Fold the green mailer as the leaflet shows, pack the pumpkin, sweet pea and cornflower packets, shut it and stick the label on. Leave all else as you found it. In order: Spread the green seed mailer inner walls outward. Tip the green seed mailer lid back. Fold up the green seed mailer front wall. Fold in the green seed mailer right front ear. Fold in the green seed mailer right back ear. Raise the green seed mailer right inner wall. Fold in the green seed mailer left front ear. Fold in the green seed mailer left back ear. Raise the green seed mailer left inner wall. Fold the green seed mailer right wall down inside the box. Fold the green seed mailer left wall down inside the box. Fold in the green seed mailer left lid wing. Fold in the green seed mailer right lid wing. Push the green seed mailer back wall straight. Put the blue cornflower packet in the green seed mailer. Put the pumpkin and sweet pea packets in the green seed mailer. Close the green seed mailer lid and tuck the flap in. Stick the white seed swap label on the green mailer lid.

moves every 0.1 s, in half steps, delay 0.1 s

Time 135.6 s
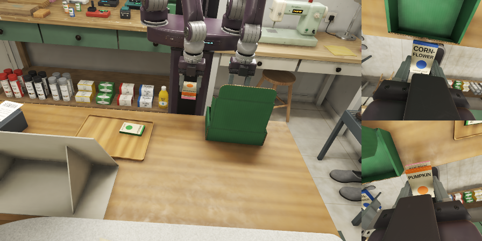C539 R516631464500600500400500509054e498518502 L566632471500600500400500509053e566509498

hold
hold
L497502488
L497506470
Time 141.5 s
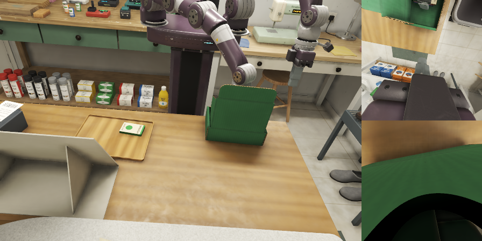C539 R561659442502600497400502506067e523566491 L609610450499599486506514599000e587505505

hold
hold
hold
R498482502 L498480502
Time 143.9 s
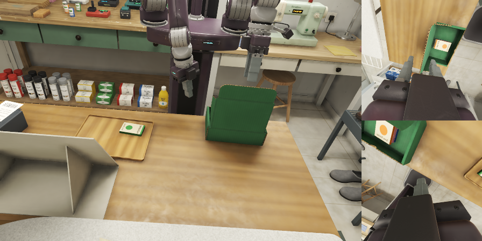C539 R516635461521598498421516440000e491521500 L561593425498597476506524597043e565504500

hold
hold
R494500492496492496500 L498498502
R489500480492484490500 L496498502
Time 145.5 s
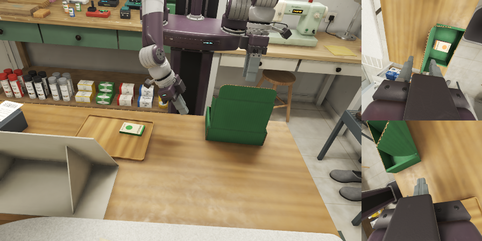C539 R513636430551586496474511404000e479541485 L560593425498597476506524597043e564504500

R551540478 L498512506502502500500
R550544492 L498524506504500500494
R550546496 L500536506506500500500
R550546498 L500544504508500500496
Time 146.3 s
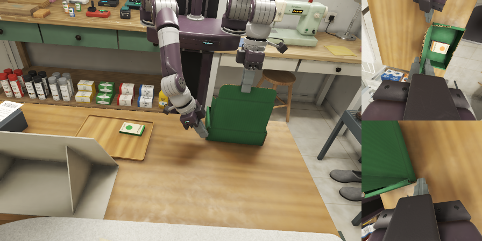C539 R532654423553585497479509403000e490563479 L560605426498598482507518598009e564509495

L498498510496500500500
R500498508 L500498506492500500500
L500498502
L500498500494498500500
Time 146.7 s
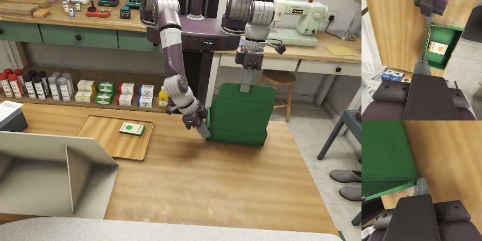C539 R533655425553585496478509403000e491562480 L560606428498598481507519598002e564509496

L498500500482498501500
L498500504468498501500
L498502506460498502500
L500504504458500502500
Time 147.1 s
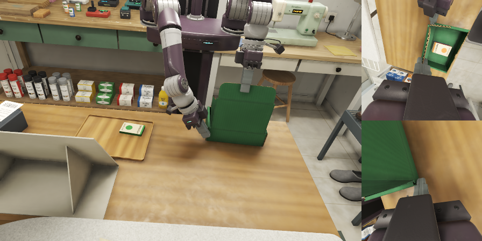C539 R534655425553585496478509403000e491562480 L560606428498595469506531595002e564506499

L498504502462500502500
L500506502466500502500
L500508502464500502500
L500510502462498504500
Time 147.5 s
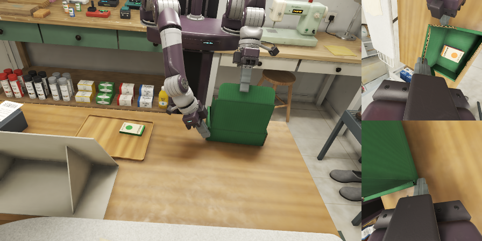C539 R534655425553585496478509403000e491562480 L560607428496582443506557582002e565505505

L500510502462498504500
L500510500462500502500
L500512502462498502500
L500512504462498502500
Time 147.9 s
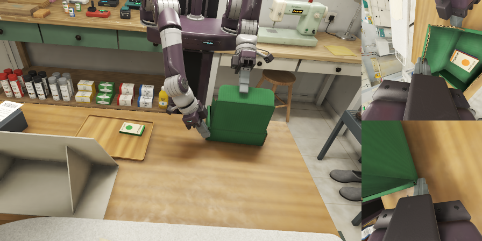C539 R534655425553585496478509403000e491562480 L560609429494562422504578562002e565509503

L500512506462500502500
L500512504464500502500
L500512502464500502500
L500514502462498502500
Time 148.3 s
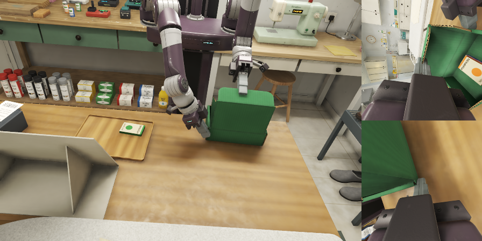C539 R534655425553585496478509403000e491562480 L560611429493537407502593537002e564521495

L500514502462498504500
L500514504462498502500
L500514502462498502500
L500512502464500504518
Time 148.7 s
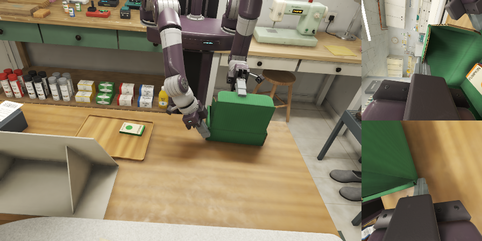C539 R534655425553585496478509403000e491562480 L560613430493508401501600508002e563540487

L500510502476500501500
Le499526532
hold
L500500502502500500503
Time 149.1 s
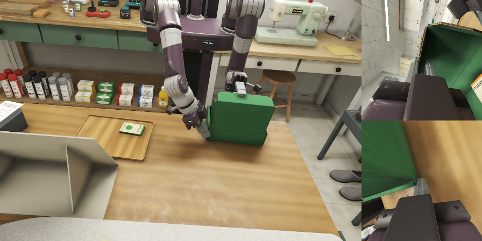C539 R534655425553585496478509403000e491562480 L560615430493489401499599489020e563553485

L501500512504500500500
Re500500500 L501496526510500500505e502478538
L502492546518500499500
L503488562526500499505
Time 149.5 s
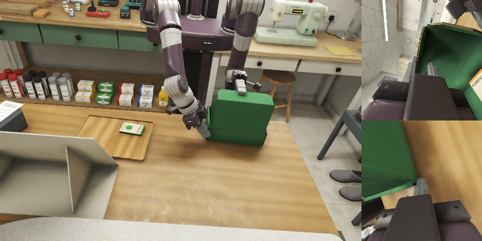C539 R534655425553585496478509403000e491562480 L560615432493493401499600493029e563550489

L502482550532500497500
L501476526534500496505
L500472508536500496500
L500470502536500498504
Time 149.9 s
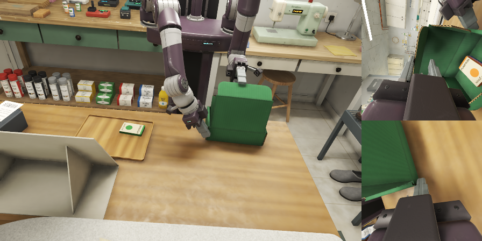C539 R534655425553585496478509403000e491562480 L561611442493515401501599515039e564534497

L498468500536500498500
L498468498538500496505
L498470496538500496500
L496472496538498500506
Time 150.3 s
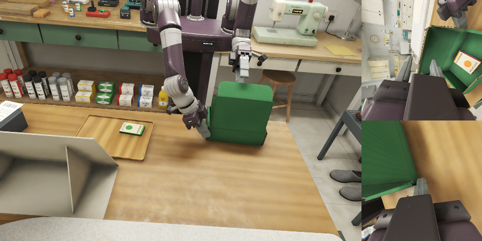C539 R534655425553585496478509403000e491562480 L561605442494541409503591541048e565514509

L494474492536498502500
L491478486536498502505
L489484480536496504500
L487488479536494506506
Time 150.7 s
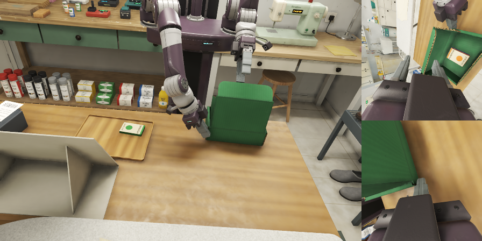C539 R534655425553585496478509403000e491562480 L560600439494564423501577564059e565502518

L485490477536492506500e495488478
L481490475536492506506
L481492473536490506500
L483492473534488504506
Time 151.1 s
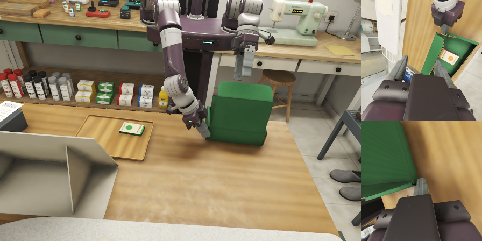C539 R534655425553585496478509403000e491562480 L557598433494582443494557582071e564500514

L485490473534488502500
L485492475534488502500
L487498481534490500500
L489504488534492498500
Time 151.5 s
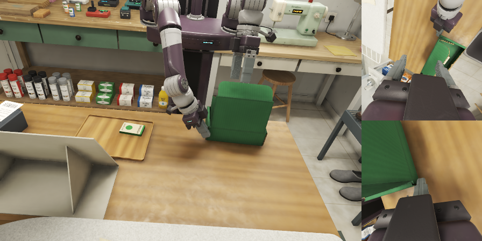C539 R534655425553585496478509403000e491562480 L554596427496594466484533593077e562503504

L494510498530494499500
L498514506526498497503
L500510508518500497500
hold
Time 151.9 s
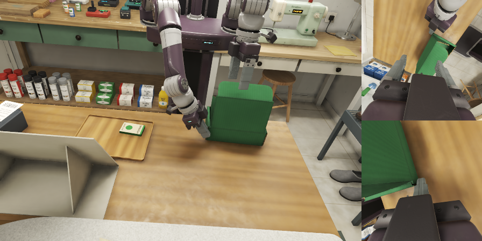C539 R534655425553585496478509403000e491562480 L552599425499599488480511597079e561510494

hold
hold
hold
hold
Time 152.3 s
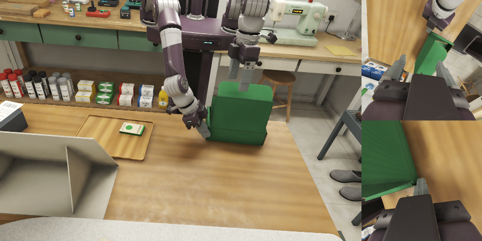C539 R534655425553585496478509403000e491562480 L552599426499600491480508598080e560511493

hold
R500498502
R502498500
L500498502
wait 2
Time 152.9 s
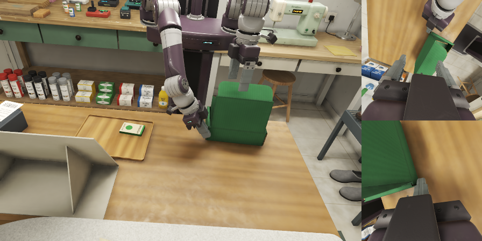C539 R534655425553585496478509403000e491562480 L553599425499600491480508598080e560511493

L498506508
L499514512
L501518516
L501518518498500500500
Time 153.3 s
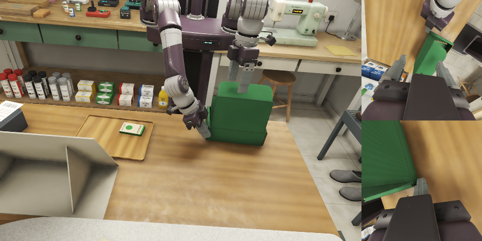C539 R534655425553585496478509403000e491562480 L553601427499600491480508598080e560511493

L501520522
L501518524
L501520528
L501526530
